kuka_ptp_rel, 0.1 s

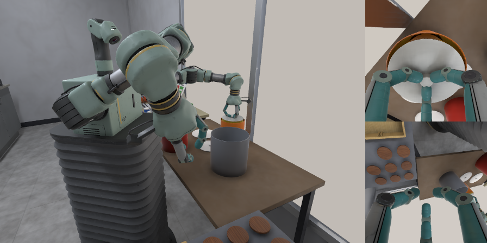R joints 121 -16 99 109 19 140 -57, 429 -309 365, 17 47 -87, -14 88 45, 28, tips 0 -22 146, 19 11 147, -19 11 147. L joints 97 56 -108 59 -111 99 -95, 544 527 163, -2 0 -100, 41 -91 -1, 16, tips 0 16 132, 13 -8 132, -15 -8 132. Torso joints 354. Base. Camera 515 -720 589, -22 91 -34, 97 23 -3

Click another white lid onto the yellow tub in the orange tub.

R: GRIP(28.5)
L: PTP_REL {A1 -0.45, A2 0.00, A3 0.12, A4 0.03, A5 0.11, A6 -0.47, A7 0.26}
L: GRIP(0.9)
